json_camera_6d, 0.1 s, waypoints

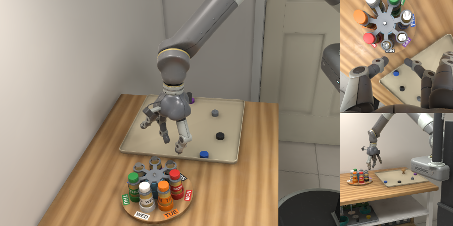R 8 89 1147, -1 86 50, -58 -42 70, 41, tips 0 -33 176, 30 120 161, 0 31 178, -30 125 157. Camera 864, -8 -82 -57
{"arm": {"position": [0.008, 0.089, 1.147], "rotation": [-0.816, 0.286, -0.502, -0.578, -0.416, 0.702], "gripper": 0.041, "thumb": [0.000, -0.033, 0.176], "index": [0.030, 0.120, 0.161], "middle": [0.000, 0.031, 0.178], "ring": [-0.030, 0.125, 0.157]}}

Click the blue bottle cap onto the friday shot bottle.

{"arm": {"position": [0.070, 0.073, 1.196], "rotation": [-0.737, 0.341, -0.583, -0.676, -0.358, 0.645], "gripper": 0.041, "thumb": [0.000, -0.033, 0.176], "index": [0.030, 0.125, 0.157], "middle": [0.000, 0.031, 0.178], "ring": [-0.030, 0.125, 0.157]}}
